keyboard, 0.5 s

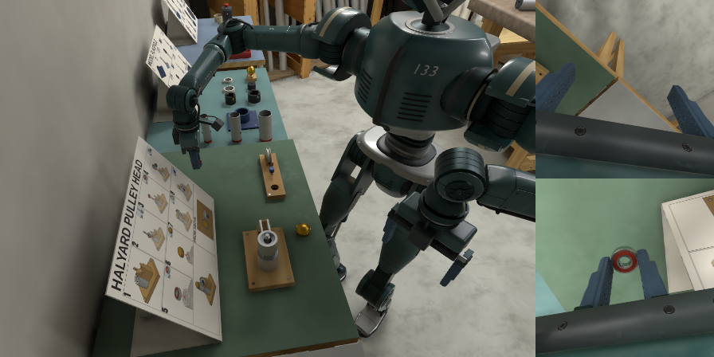R -225 637 745, 0 100 1, 15 1 -99, 30. L 263 532 342, 0 100 1, 66 1 -76, 110. Base. Camera 746, -1 69 72, 100 2 0

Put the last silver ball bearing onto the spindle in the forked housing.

R> d65 r32 s89 x30
